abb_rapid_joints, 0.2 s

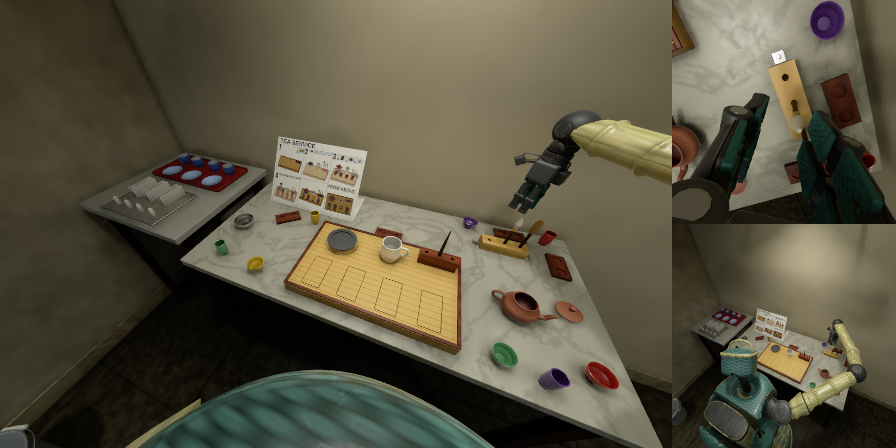R joints 107 41 74 76 -76 -89 -21, 890 -309 221, -1 1 -100, 81 -59 -1, 38. Torso joints 619. Base. Camera 128 30 654, 69 28 -67, 38 -93 0
MoveAbsJ [106.8,41.5,74.2,76.1,-76.2,-88.7,-20.9], vmax, fine, tool0;
g_MoveTo 38.0;
Set_torso [618.7];
Set_base [0.0,0.0,0.0];

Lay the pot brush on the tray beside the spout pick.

MoveAbsJ [105.6,41.2,73.9,73.6,-77.2,-87.6,-23.6], vmax, fine, tool0;
